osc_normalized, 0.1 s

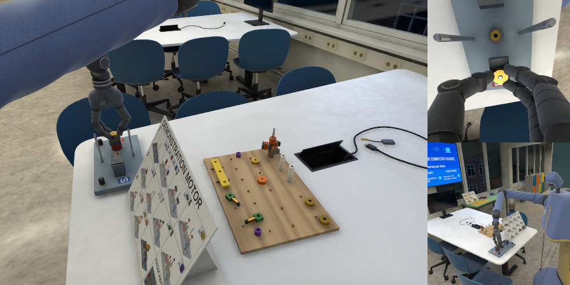R 705 68 98, 0 0 -100, -64 77 0, 15, tips 0 -20 176, 15 18 178, -15 19 178. Base. Camera 123 -710 650, 71 43 -56, 51 -86 -1

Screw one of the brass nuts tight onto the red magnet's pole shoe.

[-0.006, -0.002, 0.003, 0.002, 0.001, -0.286, 0.99, 0.000, 0.000, 0.000, 0.000, 0.000, 0.000, 0.000, 0.000, 0.000, 0.000, 0.000, 0.000]
